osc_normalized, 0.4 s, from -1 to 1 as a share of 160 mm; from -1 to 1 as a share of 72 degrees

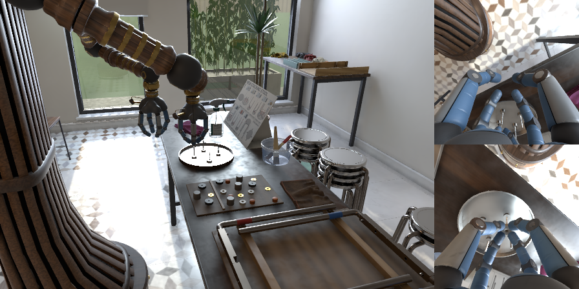R 563 169 100, 0 -1 -100, 16 99 -1, 17, tips 0 -19 178, 18 0 178, 0 18 178, -18 0 178. L 397 290 109, 0 0 -100, -26 97 0, 40, tips 0 30 179, 30 0 179, 0 -30 179, -30 0 179. Base. Camera 307 -1192 685, 24 88 -40, 97 -26 1

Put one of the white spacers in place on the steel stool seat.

[0.005, 0.004, -0.036, 0.000, 0.000, 0.000, 0.98, 0.000, 0.000, 0.000, 0.000, 0.000, 0.000, 0.000, 0.000, 0.000, 0.000, 0.000, 0.000, 0.000, 0.000, 0.000, 0.000, 0.000, 0.000, 0.59, 0.000, 0.000, 0.000, 0.000, 0.000, 0.000, 0.000, 0.000, 0.000, 0.000, 0.000, 0.000, 0.000, 0.000, 0.000]
